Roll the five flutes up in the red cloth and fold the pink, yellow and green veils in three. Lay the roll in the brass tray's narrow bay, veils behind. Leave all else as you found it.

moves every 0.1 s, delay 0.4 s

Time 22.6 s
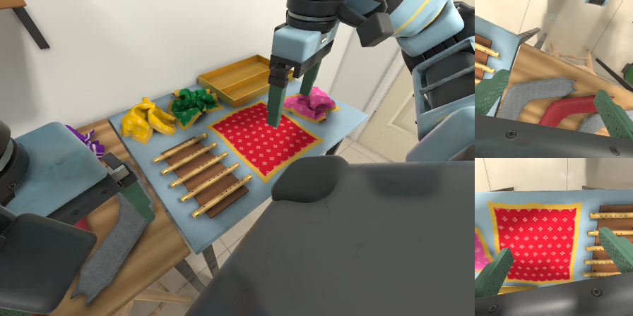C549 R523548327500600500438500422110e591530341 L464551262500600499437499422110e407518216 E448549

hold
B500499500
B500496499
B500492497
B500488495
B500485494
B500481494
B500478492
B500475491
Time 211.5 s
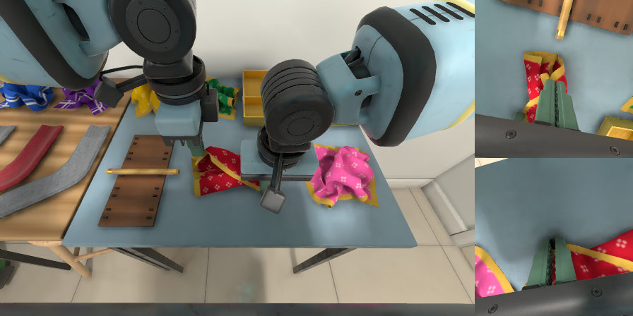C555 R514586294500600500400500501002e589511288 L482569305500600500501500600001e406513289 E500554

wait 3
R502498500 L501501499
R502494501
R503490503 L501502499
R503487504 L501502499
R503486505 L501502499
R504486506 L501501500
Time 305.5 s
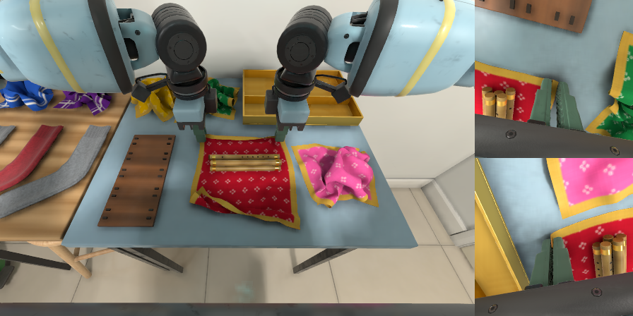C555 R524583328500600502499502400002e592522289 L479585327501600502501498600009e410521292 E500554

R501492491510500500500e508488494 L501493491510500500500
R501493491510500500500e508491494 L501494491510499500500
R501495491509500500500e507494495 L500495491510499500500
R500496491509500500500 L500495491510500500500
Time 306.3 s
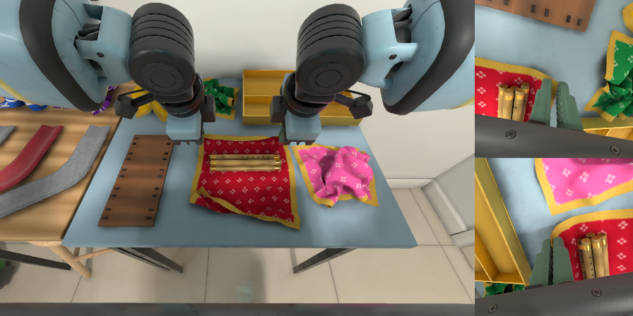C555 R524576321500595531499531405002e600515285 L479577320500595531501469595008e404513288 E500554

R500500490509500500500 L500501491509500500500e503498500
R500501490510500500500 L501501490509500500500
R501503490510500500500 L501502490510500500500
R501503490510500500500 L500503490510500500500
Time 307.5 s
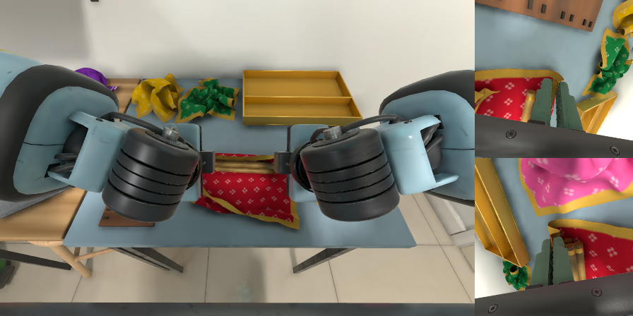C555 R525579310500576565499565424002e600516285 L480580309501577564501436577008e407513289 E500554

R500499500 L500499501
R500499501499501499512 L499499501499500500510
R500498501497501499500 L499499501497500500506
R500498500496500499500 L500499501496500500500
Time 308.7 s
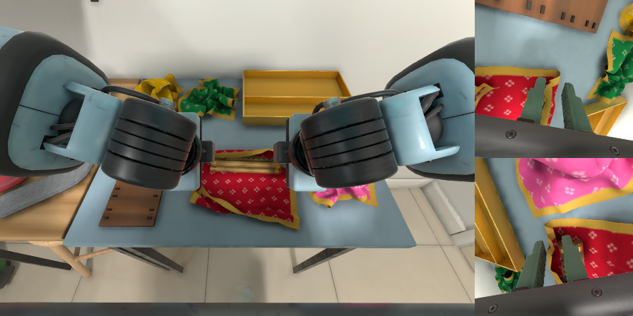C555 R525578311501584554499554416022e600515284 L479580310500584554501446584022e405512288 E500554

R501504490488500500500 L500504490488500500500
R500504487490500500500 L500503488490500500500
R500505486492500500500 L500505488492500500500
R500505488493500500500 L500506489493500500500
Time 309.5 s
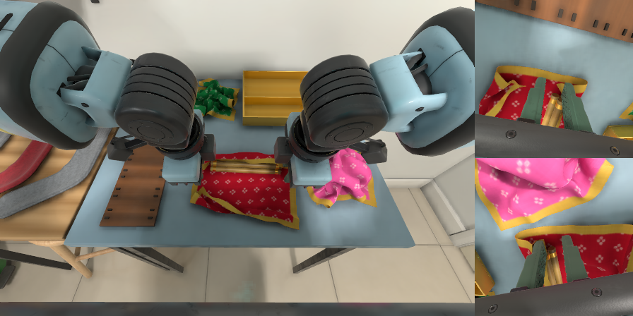C555 R525583303501598522499522402022e602517284 L479584303500598522501478598022e404515288 E500554

R500485497496500500500 L500485499496500500500
R500486498497500500500 L500487498496500500500
R500491499498500500500 L500492499
hold
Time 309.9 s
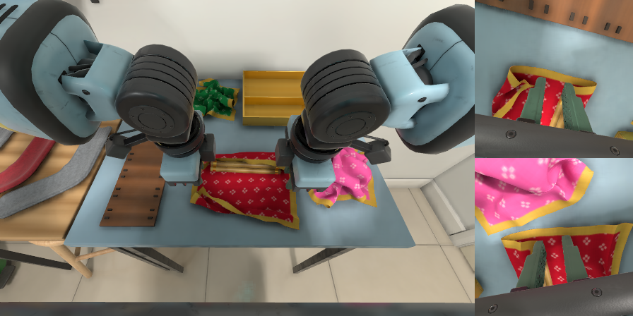C555 R526582299501599513499513401022e602517284 L479583301500599513501487599022e404516288 E500554

hold
hold
R500502495499501500500 L500501498500505500500
R500503491499503500500 L501502496499510500500
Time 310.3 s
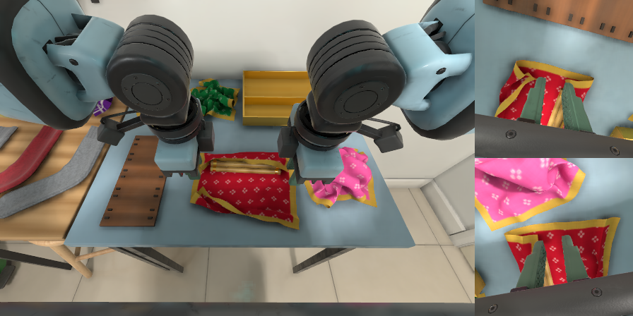C555 R526577299500600509499509400022e603515283 L479578300500600508501492600022e403514288 E500554

R500503488498505500500 L502502494499513501500
R499504485498506500500 L503502493498515501508
R499504484498506500500 L503502492498517501500
R500504483498506500500 L503503492498519501500
R500504482497506501500 L503503491498519501500
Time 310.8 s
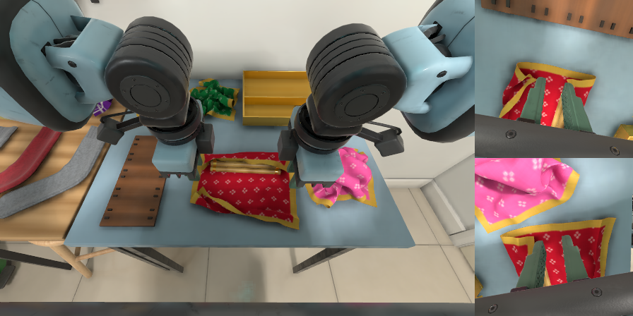C555 R526577297501600508497508400022e603516283 L480579300500600508508492599022e403514288 E500554

R500504482497506501500 L503502491498519500500e503501501
R500504484497506500500 L503502492498518500500e503501501
R500504485498506500509 L502502492498516501508e502500501
R500504487498505500500 L502502493498514501500
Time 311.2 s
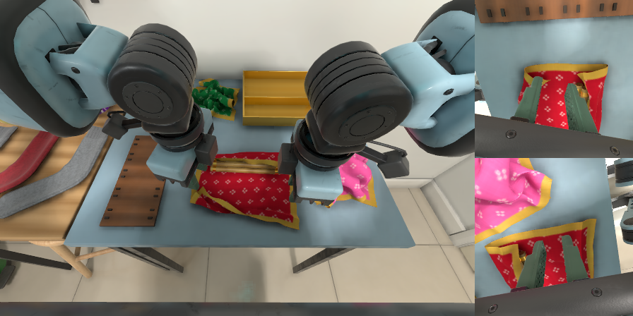C555 R525579290501600505488505401022e602516283 L481580296500600505533495594030e404516289 E500554

R500503489498504500500 L502502495499511500500
L501502497499506500500
R499500498
hold
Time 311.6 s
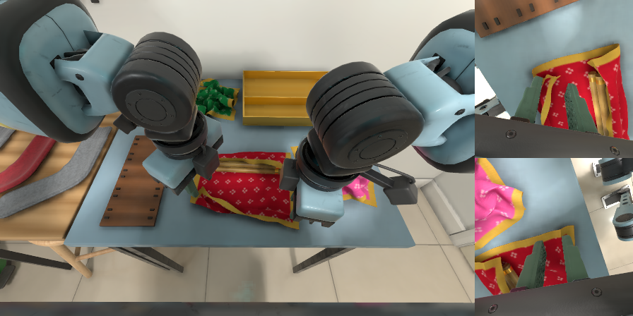C555 R525582282501600501478501403031e602518284 L482581293500600501559499581038e405518289 E500554

L501499500500500500500
hold
L500500501
hold
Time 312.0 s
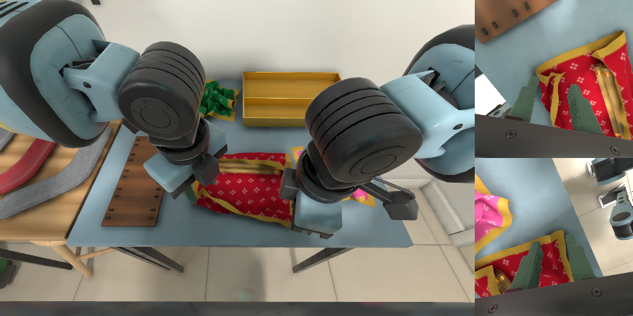C555 R525583280501600500475500403031e602518284 L482582291500600500565500576038e405518290 E500554

hold
hold
R501502500 L499503500500502500500
R500504500 L499505500500503500500
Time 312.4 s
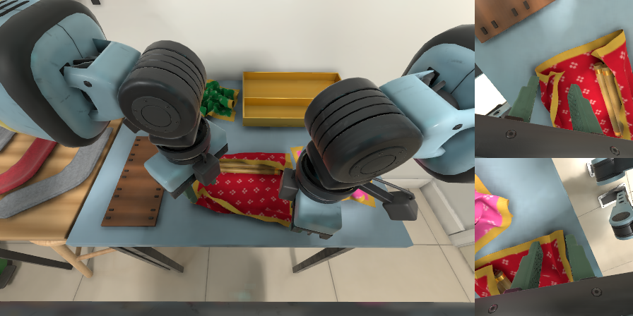C555 R525583280501600499475500403031e602518284 L483582292500600500565500576038e406518290 E500554

R500505500501501501500 L499508500500504500500
R500506500 L499509500500504500493
R500507500 L499509500500503500500
R500508500 L499508500
R500508500 L500508500
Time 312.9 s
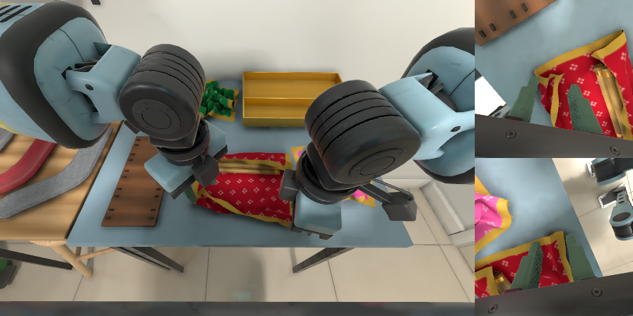C555 R525584280501600499475500403031e602519284 L482583292500600500567500574038e405519290 E500554

R500507500 L500507500
R500504500 L500504500
hold
hold
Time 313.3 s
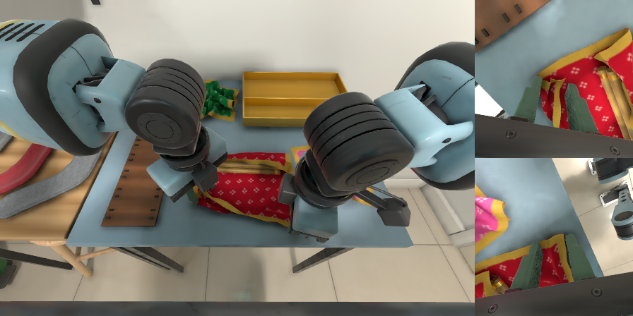C555 R525587280500600500474500403031e602521284 L482587292500600500570500571031e405522290 E500554

hold
R500499500500500500493 L500500500500500501493
R499499501 L499500500
L499500499500500500500
L498500499
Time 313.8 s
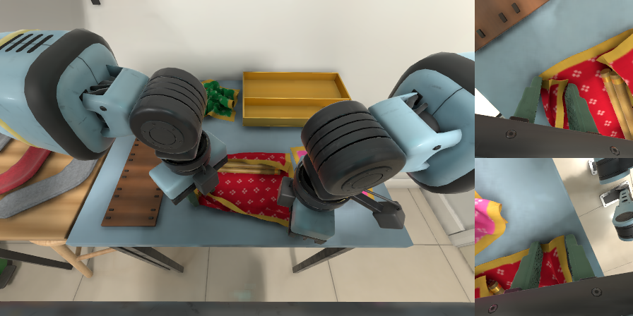C555 R525588280500600501474500403031e602522285 L482589292500600500570500571031e405523290 E500554

R500500501500500500492 L498500499500500500491
L499500499
R501500501 L499500499
L499500499
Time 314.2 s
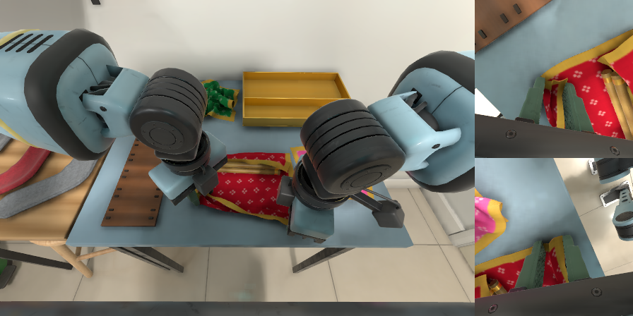C555 R525588280500600501474500403024e602521285 L482589291500600500570500571024e405523290 E500554

hold
hold
R500499500500500500492 L500500500500500500492
R500499500500500500492 L499500499500500500492
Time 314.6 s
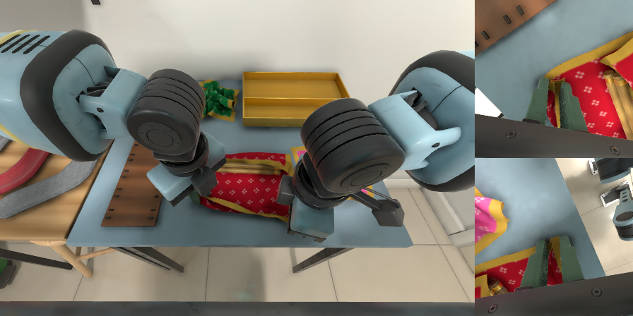C555 R525588281500600501474500403016e602522285 L481589291500600500570500571015e405523290 E500554

R500499500500500500494 L499500499500500500494
hold
L500501500
hold
hold
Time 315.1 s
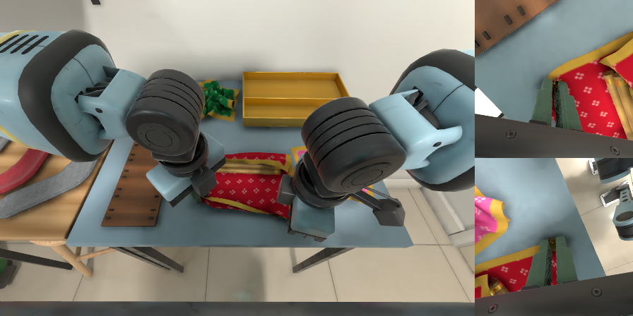C555 R525588281500600501474500403007e602521285 L481589291500600500570500571006e404523290 E500554

hold
hold
hold
hold
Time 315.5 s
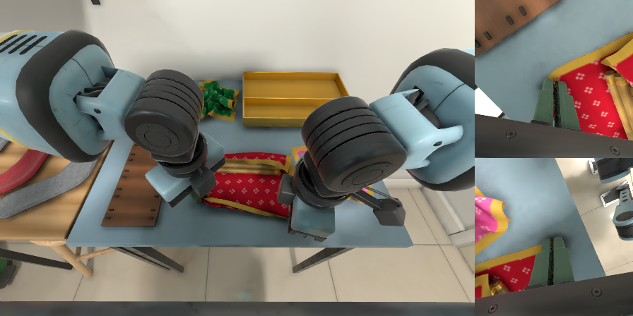C555 R525588281500600501474500403003e602521285 L481589291500600500570500571004e404523290 E500554

hold
R500496501500499500500 L500497500500496500500
R501491502500497500500 L500492500500491500500
R501488504499496500500 L500488500500487500500
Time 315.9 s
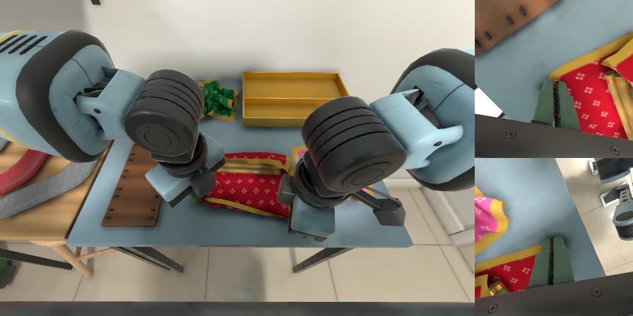C555 R525588281500600501474500403003e602521285 L481589291500600500570500571004e404523290 E500554

R501487504499496500500e501490498 L501487499500485499500e501490498
R500487504500496500500 L501487500500485499500e501489498
R500487505500496500500 L500487500500486500500e499490498
R501487506500495500500 L500487501500487500500
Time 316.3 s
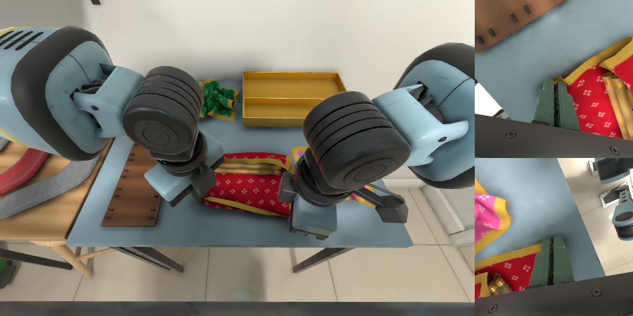C555 R525586281500600500476500403003e603520284 L481587290500600500565500576003e404522290 E500554

R502489507500495499500 L500488501500487500500
R501490508500495500500 L500489501500488500500
R500489508500496500500 L500489502499489500500
R501489509500497500500 L500490503499490500500
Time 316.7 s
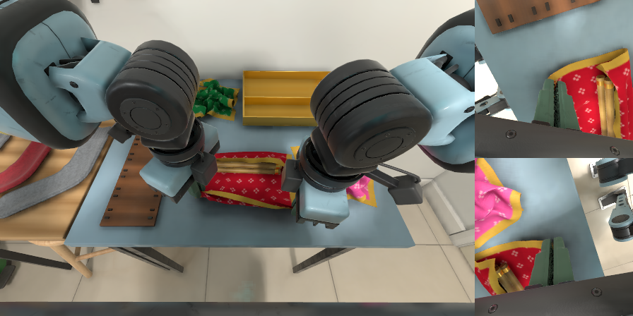C555 R525579283500600500482500402003e603516283 L481581290500600500547500588003e404517289 E500554

R501489510499497500500 L500490504499490500500
R501489512498497500500 L500490505498491500500
R500490512498497500500 L500491506497492500500
R500492512498497500500 L500493507497493500500
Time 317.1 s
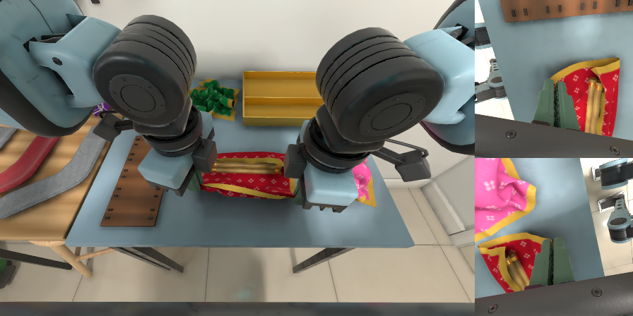C555 R526575286500600499489499401003e604514282 L481576291500600500531500595003e404514288 E500554

R500494513497498500500 L500494508497494500500
R501495514496498500500 L500495510497494501500
R500496514496498500500 L500496512496494501500e504498501
R500497514496498500500e495500503 L500497514495494500500e504499501
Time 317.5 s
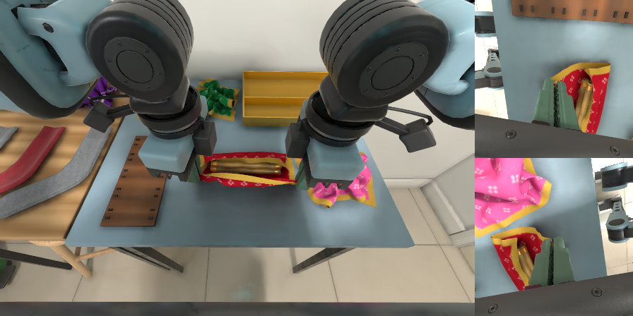C555 R526570291500600497494497400003e604513282 L481572293500600497517503598003e404512288 E500554

R500497515495498500500 L500497515495495500500
R500497515495499500500 L500497516494496500500
R500500515494499500500 L500499516494498501500
R500500515494500500500 L500500515494499501500
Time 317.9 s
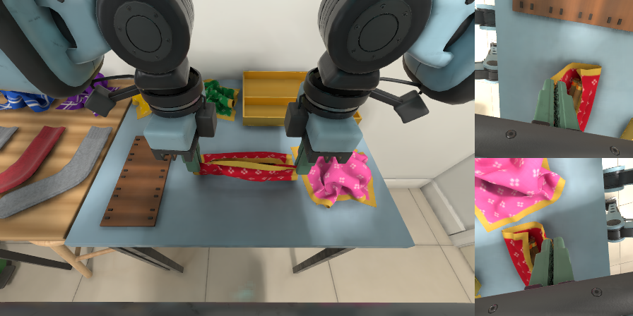C555 R526567296500600491497491400003e602514283 L481569297500600492508508599003e405511288 E500554

R501501515494500500500 L500501515494500500500
R500503515494500500500 L500502515494500499500
R500504515494500500500 L500504515494500500500
R500505515494500500500 L500505514494500500500
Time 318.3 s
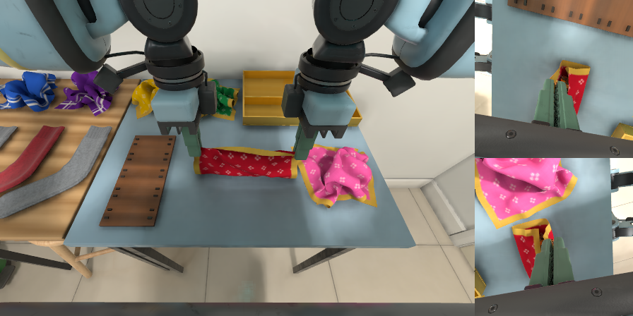C555 R527566303500599483499483401002e600515285 L481568304500599483502517599003e407513289 E500554

R500505514494500500500 L500506513494500500500
R500507513494500500500 L500507512494500500500
R500509512493500500500e488506505 L500508511493500500500e512506505
R500511512493500500500e487507506 L500511511493500500500e514507505
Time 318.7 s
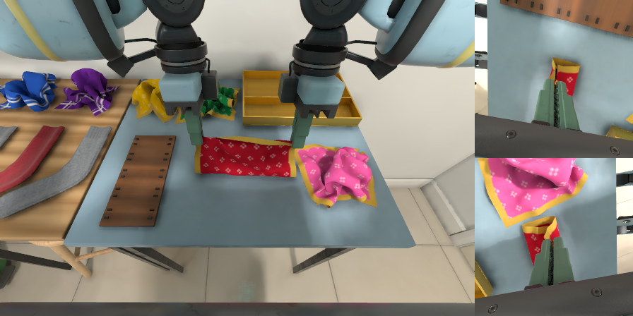C555 R527567309500597474499474403002e596517287 L481569311500597474501526597003e411516291 E500554

R500512511493500500500e486508506 L500512511493500500500
R500513509494500500500 L500512509493500500500
R500511506495500500500 L500510507495500500500
R500507503 L500506503
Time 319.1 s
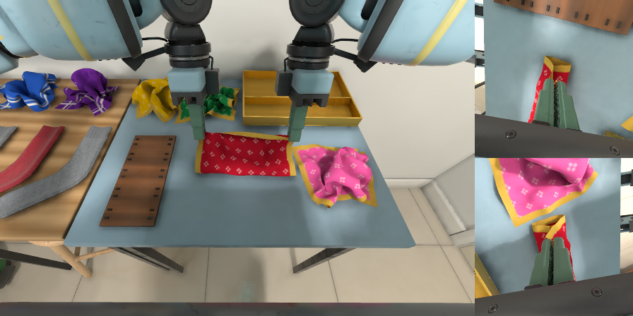C555 R527570315500593464499464407002e591521290 L481572316500593464501536593003e416519293 E500554

L500502501
R500500500500500500500 L500500500500500500500
hold
hold
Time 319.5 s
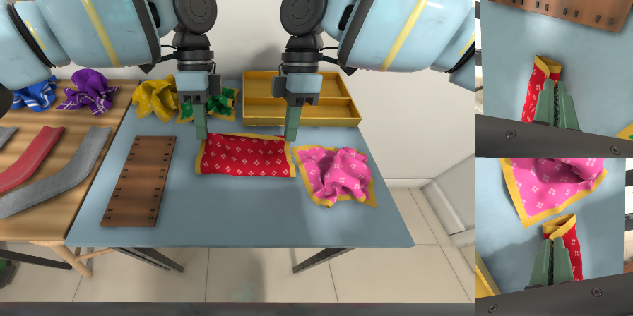C555 R527575319500589455499455411002e586525292 L481577320500590455501545590003e422524295 E500554

R500502501499500500500 L500502502498500500500
R500505503497500500500 L500505503497500501500
R500509504496500500500 L500508504496500501500
R500510504496500500500 L501509504496500500500
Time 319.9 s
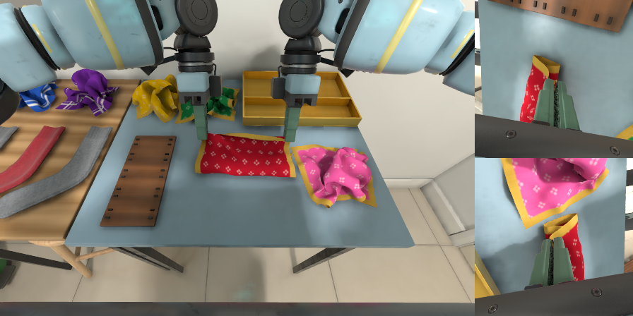C555 R527576319499589455499455411002e585525292 L481578320500589455501545589003e422524295 E500554

R500510503 L500510503
R500509502 L500509502
R500509502 L500509502
R500509502 L500509502
